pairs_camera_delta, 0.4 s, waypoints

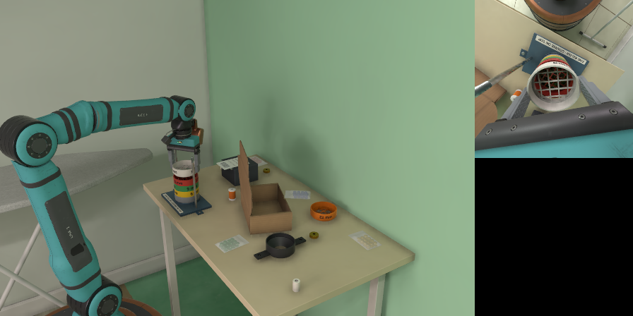R -192 32 1734, 2 92 40, -93 -13 35, 90. Camera 870, -3 -91 -41

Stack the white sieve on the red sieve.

position x=+1 y=+13 z=+7 grip=-6
